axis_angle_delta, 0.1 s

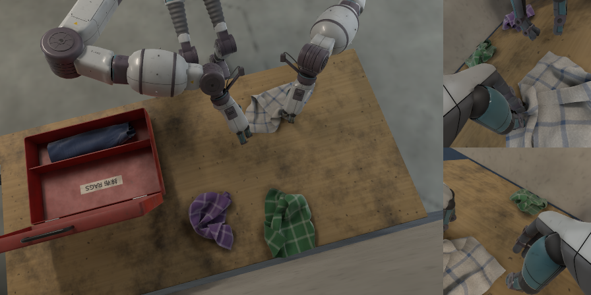R 764 -24 868, -1 17 -99, 100 8 0, 42, tips 21 27 154, 30 89 154, 6 89 154. L 748 175 822, -2 2 -100, -82 58 3, 0, tips 22 -45 155, 31 -65 156, 6 -65 156. Base. Camera 1165 -187 2020, -29 6 -96, 30 95 -4

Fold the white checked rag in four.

right position: 0.0 0.0 0.0; gripper: 4.2; index: 0.1 0.1 0.0; middle: 0.0 0.0 0.0
left position: -0.2 0.1 -0.3; rotation: 0.70 0.70 -0.16 0.2; thumb: 0.1 -1.9 -0.6; index: -0.2 1.4 -0.5; middle: 0.0 0.5 -0.3
base: 0.0 0.0 0.0
